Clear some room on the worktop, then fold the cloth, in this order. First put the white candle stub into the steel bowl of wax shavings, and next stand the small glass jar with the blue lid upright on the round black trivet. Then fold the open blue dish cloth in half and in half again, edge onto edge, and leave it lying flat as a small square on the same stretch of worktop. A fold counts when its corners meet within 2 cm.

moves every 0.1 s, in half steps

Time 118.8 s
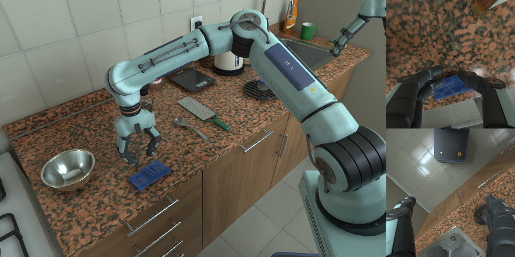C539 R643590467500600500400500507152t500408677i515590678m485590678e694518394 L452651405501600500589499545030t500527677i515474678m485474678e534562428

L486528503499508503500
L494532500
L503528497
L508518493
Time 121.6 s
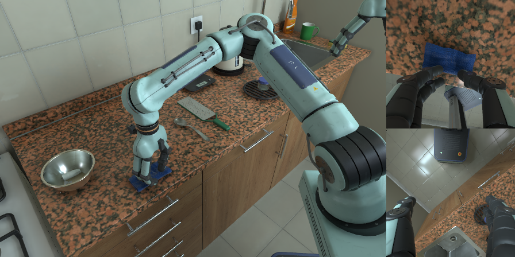C539 R643590467500600500400500507152t500408677i515590678m485590678e694517394 L466655388500600500554500584030t500527677i515474678m485474678e540565433

hold
L500504500
hold
hold
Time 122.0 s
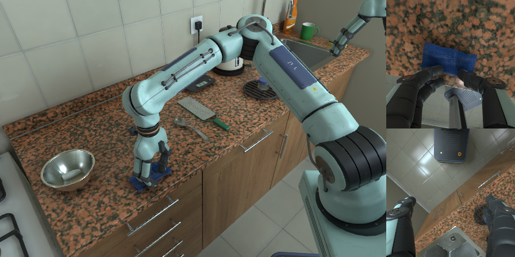C539 R643590467500600500400500507152t500408677i515590678m485590678e694517394 L466656388500600500554500584030t500527677i515474678m485474678e539566434

L503498497
L507498491
L509500490
L507500491
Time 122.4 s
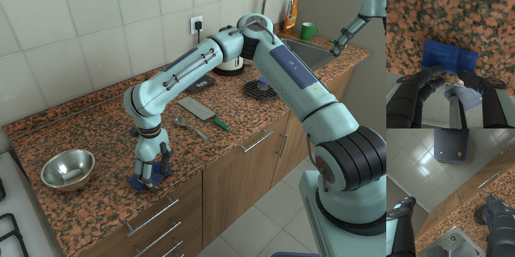C539 R643590466500600500400500507152t500408677i515590678m485590678e694517394 L467656386500600500554500584030t500527677i515474678m485474678e540565434

L504500494
hold
hold
hold
L500480500
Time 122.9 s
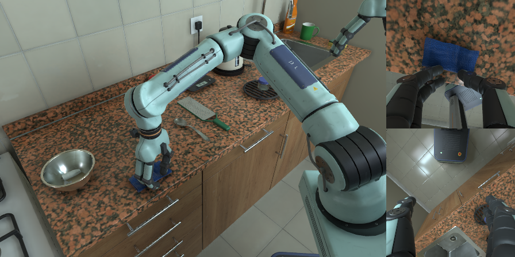C539 R643590467500600500400500507152t500408677i515590678m485590678e694517394 L467656386500600500554500584030t500527677i515474678m485474678e540565433

L501462504
L504460520503506497500e512476493
L506470536506514493500
L506482547508518493500
